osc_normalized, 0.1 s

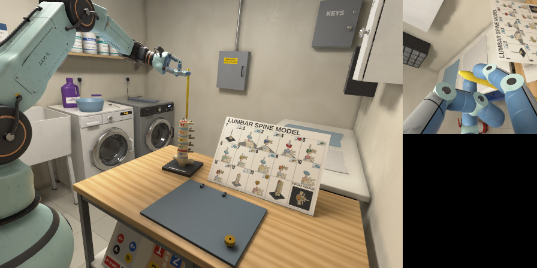R 649 -122 1294, 28 -93 -26, -14 23 -96, 19, tips 0 28 100, 11 6 149, -10 6 148. Base. Camera -220 -548 1314, 89 35 -30, 38 -92 6

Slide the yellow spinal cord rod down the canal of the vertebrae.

[-0.001, -0.003, -0.013, 0.000, 0.000, 0.000, 0.77, 0.000, 0.000, 0.000, 0.000, 0.000, 0.000, 0.000, 0.000, 0.000, 0.000, 0.000, 0.000]
